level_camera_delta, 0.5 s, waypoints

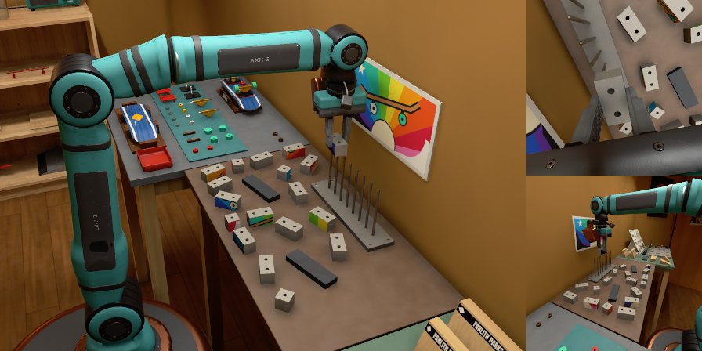R 172 615 1135, 0 100 -1, -97 0 -25, 29. Camera 801, 0 53 85, 100 0 0

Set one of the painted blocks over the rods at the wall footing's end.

R503505543501485500490
